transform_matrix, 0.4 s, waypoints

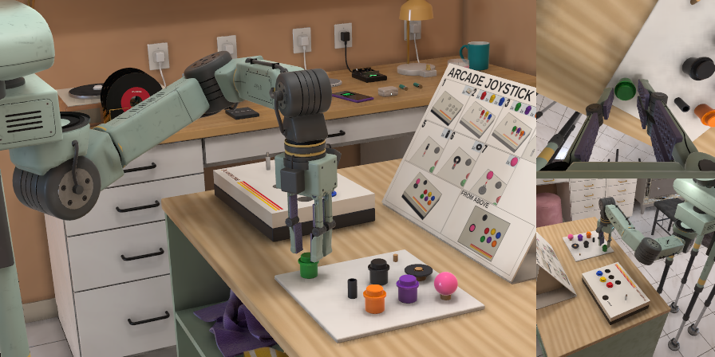R 557 -265 63, 0 0 -100, 47 -88 0, 34. Base. Camera -41 -1439 602, 39 87 -31, 90 -43 -5
matrix: 0.885 0.466 0.002 0.557 0.466 -0.885 0.003 -0.265 0.003 -0.002 -1.000 0.063; gripper: 0.034
base: 0.000 0.000 0.000

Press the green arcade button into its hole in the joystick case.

matrix: 0.885 0.466 0.002 0.557 0.466 -0.885 0.003 -0.265 0.003 -0.002 -1.000 0.057; gripper: 0.000
